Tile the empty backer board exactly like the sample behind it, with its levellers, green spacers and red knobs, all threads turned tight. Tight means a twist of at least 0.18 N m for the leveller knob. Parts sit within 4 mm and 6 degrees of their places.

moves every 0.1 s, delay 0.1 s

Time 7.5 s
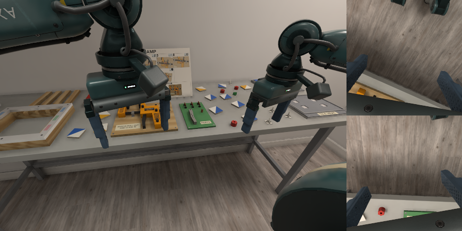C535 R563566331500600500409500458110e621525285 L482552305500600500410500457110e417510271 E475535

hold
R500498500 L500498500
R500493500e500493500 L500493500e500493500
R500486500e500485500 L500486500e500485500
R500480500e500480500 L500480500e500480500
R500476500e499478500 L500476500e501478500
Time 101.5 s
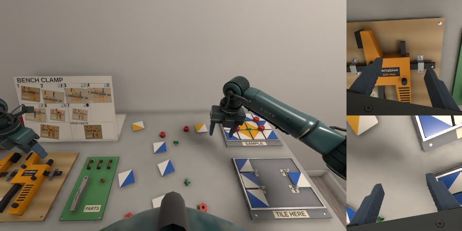C542 R550618347500600500599500486066e603572289 L376619325500600501597500476066e372542256 E500542

B502533562
B502531557
B502527550
B503523543
B502518534
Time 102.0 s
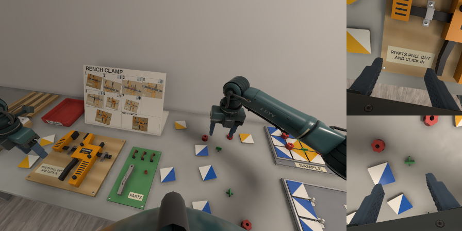C542 R550618347500600500599500486066e602572290 L376619325500600501597500476066e372542256 E500542

B501513524
B501507513
hold
hold
hold
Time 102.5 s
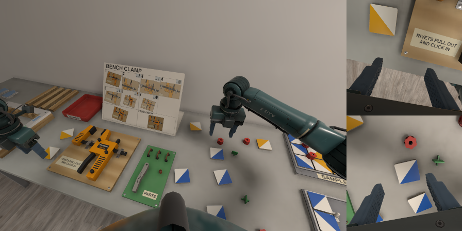C542 R550618347500600500599500486066e599572292 L376619325500600501597500476066e370542253 E500542

hold
hold
hold
hold
R499514491 L491502514
R499530484 L481505529499500500500
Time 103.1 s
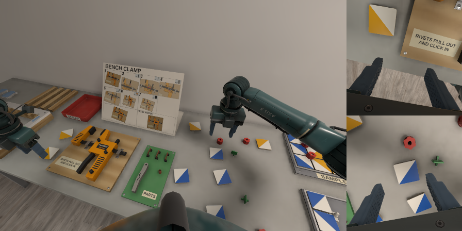C542 R550618347500600500599500486066e599572292 L376619325500600501597500476066e370542254 E500542

R500541487 L476510536
R499544493 L477515534
R499539497 L484521523
R499529499 L493524510
R500517500 L498518502
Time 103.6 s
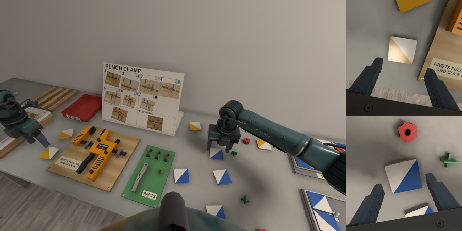C542 R550638341500600500599500486066e600580286 L365625341500600500597499476066e377547271 E500542

R501509500 L499509500
R500503500 L500504500
L500501500
hold
hold
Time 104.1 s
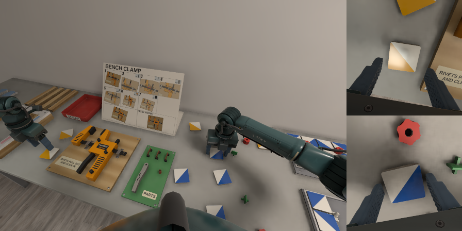C542 R550644342500600500599500487066e599581286 L364630342500600500597500476066e379550273 E500542

hold
R500500500500499501460 L500513500500496500500
R500500500500499501460 L499525499500493500500
R500500500500500500460 L499525499500495500500
R500500500500500500460 L500519500
R500500500500500500490 L500511500
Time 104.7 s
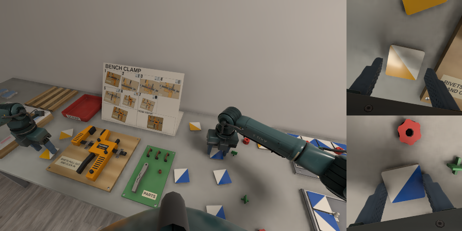C542 R550643341500600500599500487055e599581286 L364638342500600500598500482066e381553275 E500542

R501497500500500500490 L500505500
R501483500500500500490 L500502500
R500467500
R499457499
R497453498499497500500
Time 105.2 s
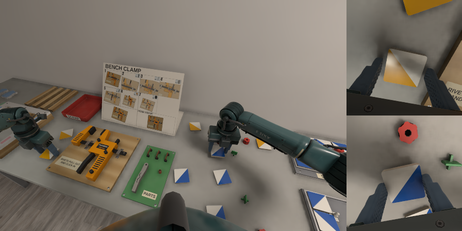C542 R550636341499600500599501487055e601579286 L364642342500600500598500482066e382555276 E500542

R487461490499487500500 L500500500
R474472481500477500500
R465485475500469499500
R463496474500467499500
R468500478500472500500
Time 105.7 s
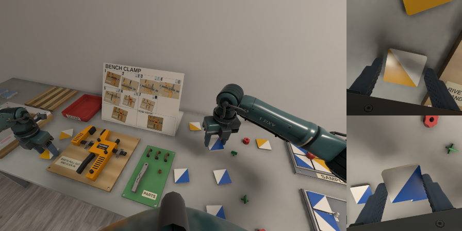C542 R539618334500600500598500519055e600573291 L364642342500600500598500482066e382555276 E500542

R478500484500480501500
R489500491500489501500
hold
hold
hold
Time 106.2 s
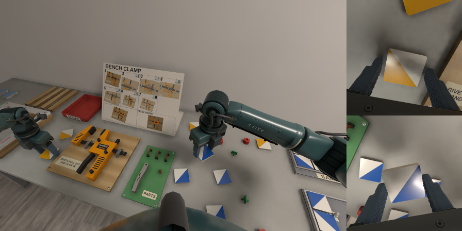C542 R529618327499600500587500550055e596574293 L364642342500600500598500482066e382555276 E500542

R500500500
R500500503 L500500500500500500460
R502500515500499499500 L500500500500500500460
R504500528500497499500 L500500500500500500460
R505500536500495500500 L500500500500500500460
R505500539500495500500 L500500500500500500490
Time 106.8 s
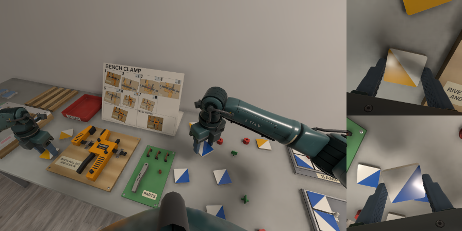C542 R530618333500600500586500551055e594573295 L364642342500600500598500482055e382555276 E500542

R505500533501496500500 L500500500500500500490
R503500523501497500500 L500497500500500500490
R501500512 L500480500
L501462500
L505451500
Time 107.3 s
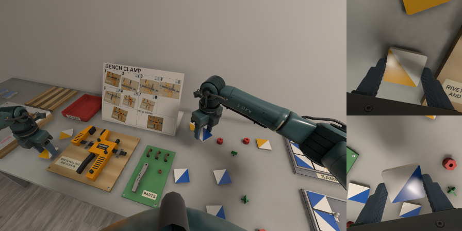C542 R532618348500600500582500557055e588569299 L364638342500600500598500482055e380553275 E500542

L514450500500502500500
L531467500499506499500e494483491
L548484500499509499500e498489497
L556495499499510500500e501495501
L558498499500510500500e503496505
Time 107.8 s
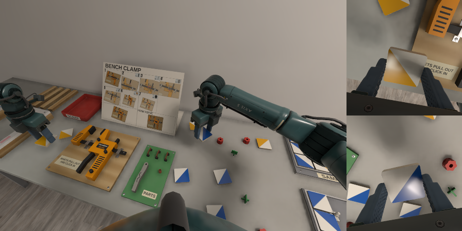C542 R532617348500600500582500557055e588569299 L377618342500600500597500474055e376543270 E500542

L558501499500510499500
L557501499500511499500
L558500499500511500500
L558500499500510500500
L557500499500510499500
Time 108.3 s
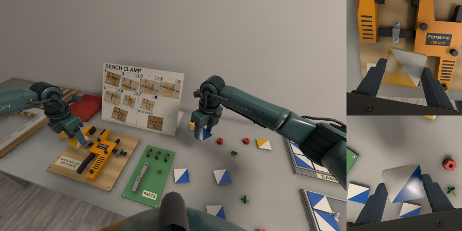C542 R532618348500600500582500557055e588569299 L409618341500600500589500455055e380543276 E500542

L557500499500511499500e519498524
L557499499500511500500
L557499499500510500500
L557500499500510499500
L558500499500510499500
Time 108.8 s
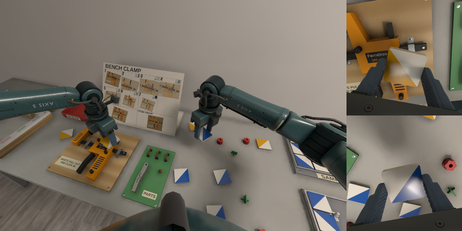C542 R532618348500600500582500557055e588569299 L441618341500600500579500438055e391543289 E500542

L557500499500510500500
L557499499500510500500
L557499499500510499500
L554500498500510499500e541499519
L544500498501508500500e535499514
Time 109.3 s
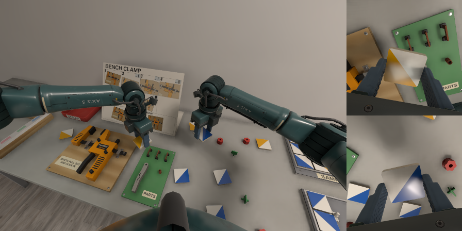C542 R532618348500600500582500557055e588569299 L473618340500600499565500424055e411545303 E500542

L532499500501506500500
R500499500 L516499500
L504500500
hold
hold
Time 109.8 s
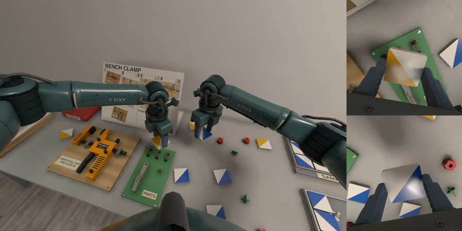C542 R532617348500600500582500557055e588569299 L488617340500600500558500418055e423545307 E500542

hold
B500498495
B499494485
B498490474
B498486465
B497483456
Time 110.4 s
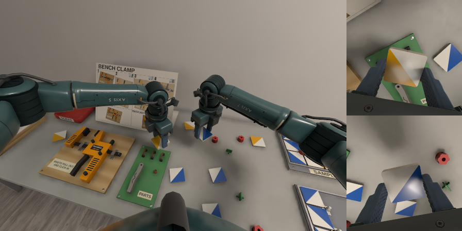C542 R532617348500600500582500557055e589569299 L488617340500600500558500418055e423545307 E500542

B496480447
B495478440
B495475433
B495473428
B494472426
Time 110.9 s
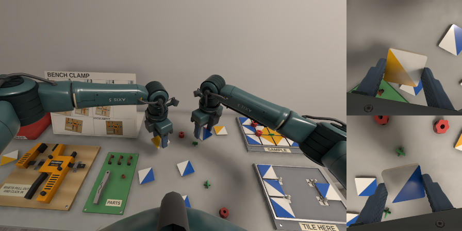C542 R532617348500600500582500557055e589569299 L488617340500600500558500418055e423545307 E500542

B494471423
B494471423
B494472424
B494472424
B494474429
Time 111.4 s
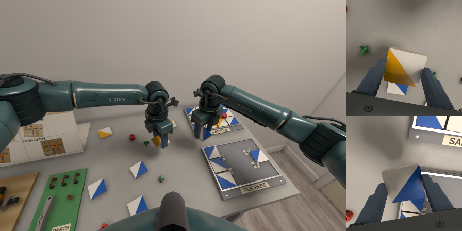C542 R532618348500600500582500557055e589569299 L488617340500600500558500418055e423545307 E500542

B495475433
B495477440
B496480447
B497484456
B498487465
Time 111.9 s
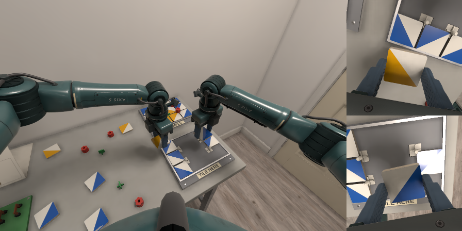C542 R532618348500600500582500557055e588569299 L488617340500600500558500418055e423545307 E500542

B499490475
B499494485
hold
hold
hold
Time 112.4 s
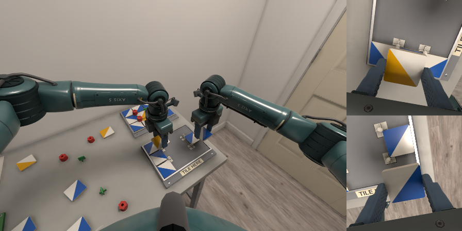C542 R532618348500600500582500557055e588569299 L488617340500600500558500418055e423545307 E500542

hold
hold
hold
hold
R503515498
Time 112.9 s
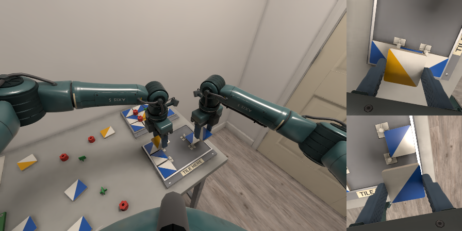C542 R532617348500600500582500557055e588569299 L488617340500600500558500418055e423545307 E500542

R505528497
R505528498
R502520499
R500513499
R500507500
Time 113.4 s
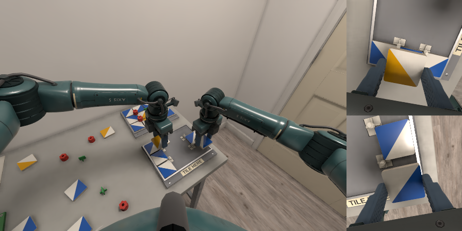C542 R534629347500600500582500557055e589573297 L488617340500600500558500418055e423545307 E500542

hold
R500500500
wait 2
R500507500
R500515500500500501500
R499516500
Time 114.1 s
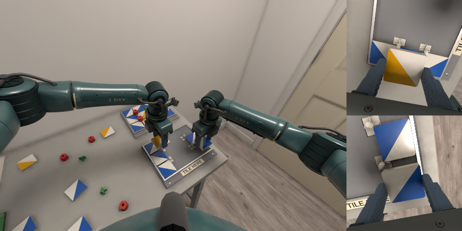C542 R534632347500600500582500557055e589574297 L488617340500600500558500418055e423545307 E500542

R499512500
R500509500
R501507500
R500505500
R500504500
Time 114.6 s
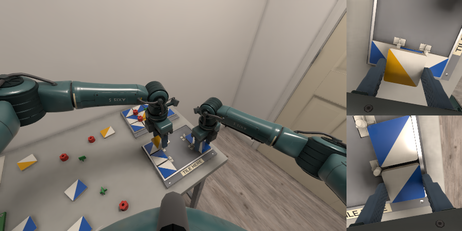C542 R534638347499600500582501557055e588577296 L488617340500600500558500418055e423545307 E500542

hold
hold
hold
R500500500500500500511
hold
hold
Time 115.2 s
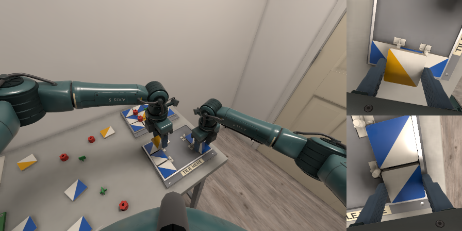C542 R534639347499600500582501557058e588577295 L488617340500600500558500418055e423545307 E500542

R500497500
R500480500
R501461498500499500500
R505451491501493500500
R510455481500485499500
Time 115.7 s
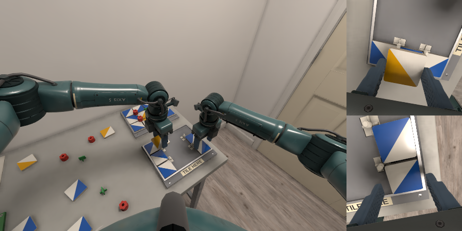C542 R534630347499600500582501557066e590574296 L488617340500600500558500418055e423545307 E500542

R518472466500474499500
R524490454500464500500 L503500500
R527499447499460500500 L517501499
R527502446499459500500 L534503498
R527502446499458500500 L544504498500501500500
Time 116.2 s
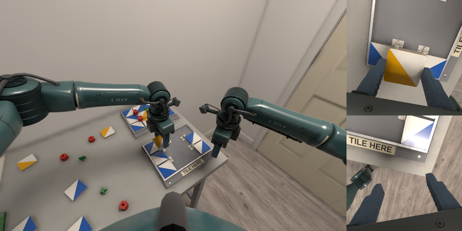C542 R544617327500600501542499591066e608567287 L491617340500600500558500418055e426545308 E500542

R526502449500460500500 L548505497
R522501457500467499500 L550507497500501500500
R515501468499476499500 L546511498
R508501484499487500500 L530517499
L513521500
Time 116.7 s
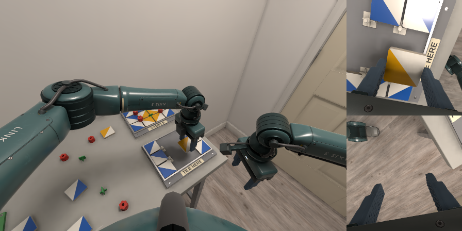C542 R556617303500600501478499597066e624561270 L516621339499600499557500418055e450550310 E500542

L503517500
L500509500
L499504500
L500501500
hold
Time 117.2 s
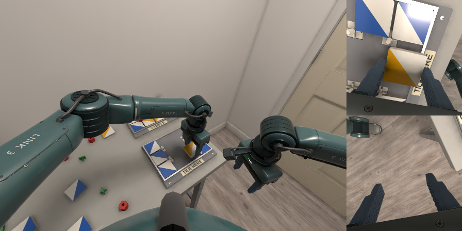C542 R557617302500600500474500597066e625561269 L520629339500600500557500418055e455554309 E500542

hold
L500507501
L500514501500500499500
L500515500
L499512500
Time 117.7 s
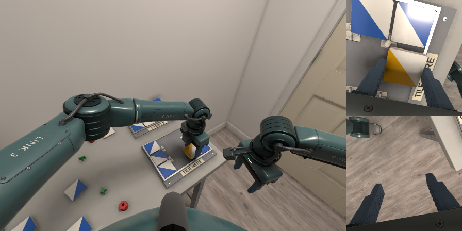C542 R557617302500600500474500597066e625561269 L520633339500600500557500418055e455556308 E500542

L500509500
L500508500
L500506500
L500503500
L500501500
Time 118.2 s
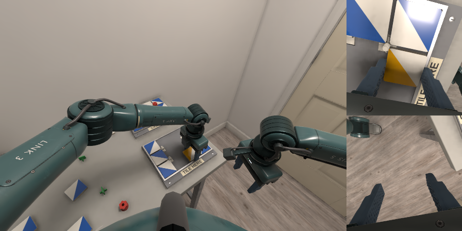C542 R557617302500600500474500597066e625561269 L520637339501600500557500418055e456559307 E500542

hold
hold
L500500500500500500511
hold
hold
L500497500
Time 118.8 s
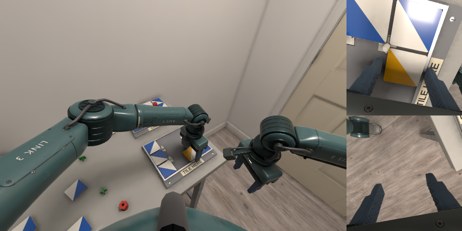C542 R557617302500600500474500597066e625561269 L520638339501600500557500418066e456559307 E500542

L500480500
R497500500 L498462501
R479500501 L489456504
R460500503 L477460508
R447500504 L462475514
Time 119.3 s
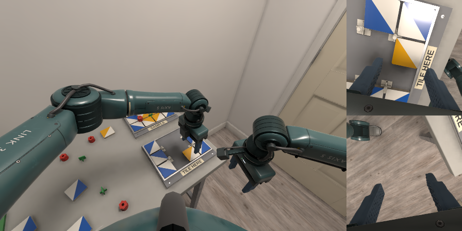C542 R551617303499600500474499597066e622563273 L516622341500600500557500418066e451552310 E500542

R442500504 L451492517500501500500
R440499504 L446500517
R440499504 L445501514
R439500504 L444500505499501501500
R442500504 L444500494
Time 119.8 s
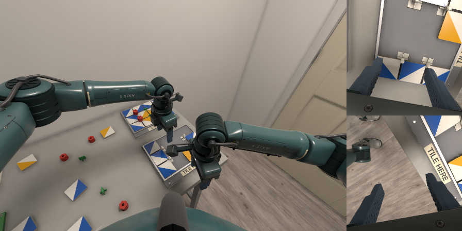C542 R518617305500600500474500597066e595573294 L489617348501600500556500417066e429547309 E500542

R452500503e455493520 L445500486500501500500
R466499502e469488515 L446500482
R484499501 L447500481e455493476
R496500500 L448501481500501501500
L447500481
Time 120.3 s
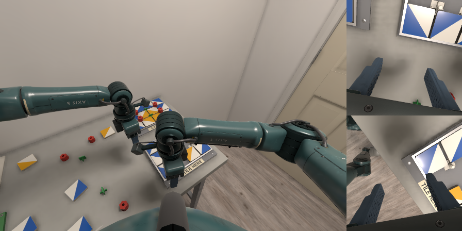C542 R500618306500600500474500597066e574572303 L458618339501600500555500416066e402544298 E500542

R500501500499500500500 L447500481
L445500480499501500500
L447501481
L447501481
L446500480
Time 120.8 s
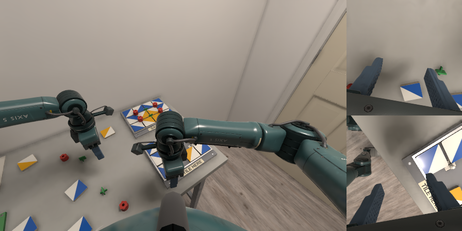C542 R499618306500600500474500597066e574572303 L429618328501600500553500415066e381543278 E500542

L447500481500501501500
L447500481
L446500480
L448500481499501500500
L457500485
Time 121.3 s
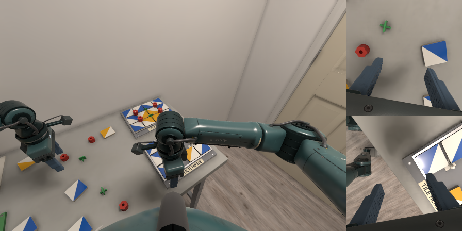C542 R499618306500600500474500597066e574572303 L399618317501600500552500415066e370543254 E500542

L471500490
L485500495
hold
hold
hold
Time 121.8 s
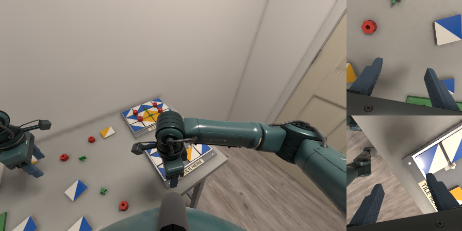C542 R499618306500600500474500597066e574572303 L388618313501600500552499414066e368542244 E500542

B500501502
B500504506
B501509513
B501514520
B501518527
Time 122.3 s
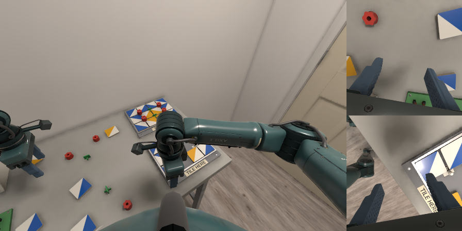C542 R499618306500600500474500597066e575572302 L388618313500600500552500414066e368542245 E500542

B501521533
B502525538
B502528542
L499501500 B502531547
B501534551
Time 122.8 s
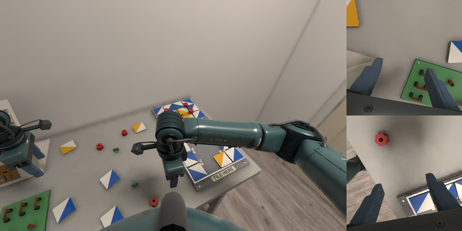C542 R499618306500600500474500597066e577572301 L388618313500600500552500414066e370542246 E500542

B501535553
B501536555
B501536555
B502537556
B502536555
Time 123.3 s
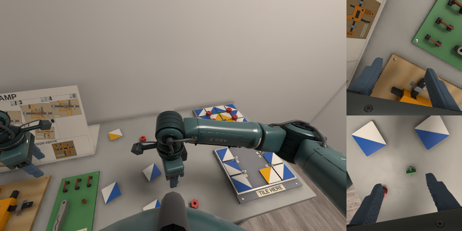C542 R499618306500600499474500597066e578572301 L388618313501600500552500414066e370542247 E500542

B501535553
B501533550
B502530546
B502527542
B501525537
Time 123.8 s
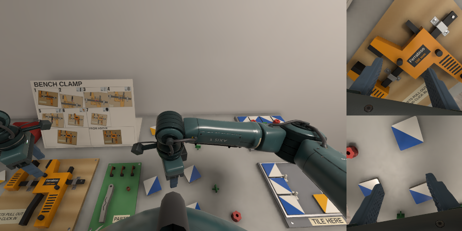C542 R500618306500600500474500597066e577572302 L388618313501600500552499414066e370542246 E500542

B501521532
B501517526
B501513520
B501509513
B500504506
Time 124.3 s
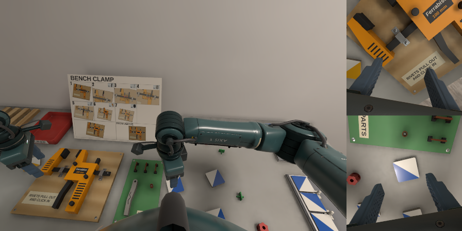C542 R500618306500600500474500597066e575572303 L388618313501600500552500414066e368542245 E500542

hold
hold
hold
hold
hold
